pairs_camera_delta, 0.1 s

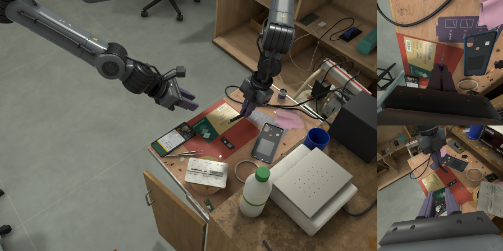R 9 -72 995, 69 26 67, 27 77 -58, 26. L 199 -48 1112, -22 68 70, 65 64 -41, 8. Camera 1696, -1 -60 -80

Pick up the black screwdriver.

R: position x=+1 y=+0 z=+1 rotation rx=+0.0 ry=+0.0 rz=+0.0 | L: position x=-27 y=+0 z=-12 rotation rx=-3.9 ry=-0.7 rz=+8.0 grip=-2
